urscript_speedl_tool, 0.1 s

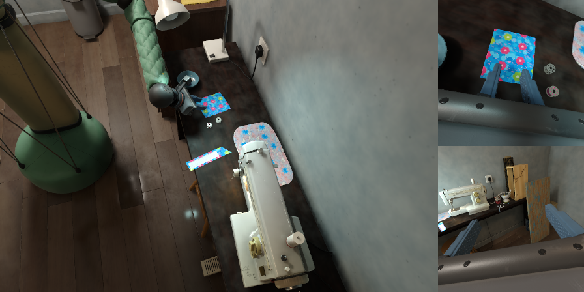R -660 597 -6, 96 7 -28, -27 -13 -95, 110. L -12 926 693, 68 65 35, 46 0 -89, 33. Camera 965, 6 88 47, 100 -7 0

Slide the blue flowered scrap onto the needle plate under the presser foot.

speedl(in_tool([0.000, 0.000, 0.000, 0.00, 0.00, 0.00]), a=5) # right
rq_move(0) # right
speedl(in_tool([-0.033, -0.005, 0.063, 0.00, 0.00, 0.00]), a=5) # left
rq_move(178) # left
